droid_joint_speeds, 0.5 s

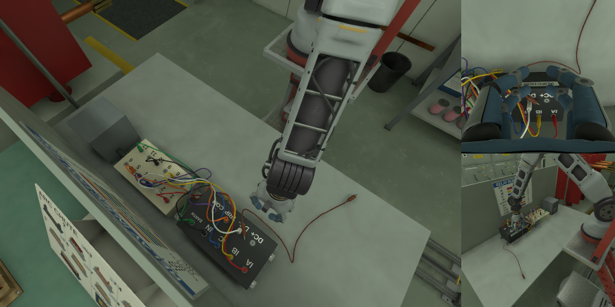R joints -22 46 106 0 27 -69, 657 205 169, 1 1 -100, 0 100 1, 26, tips 19 -21 147, 18 21 147, -18 21 146, -18 -21 146. Torso joints 591. Base. Camera 862 221 830, -36 -28 -89, -64 77 1

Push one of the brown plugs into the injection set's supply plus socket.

[0.07, 0.02, 0.00, -0.02, -0.01, -0.77, 0.79, 0.000, 0.000, 0.000, 0.000, 0.000, 0.000, 0.000, 0.000, 0.000, 0.000, 0.000, 0.000, 0.000, 0.000, 0.000, 0.000]
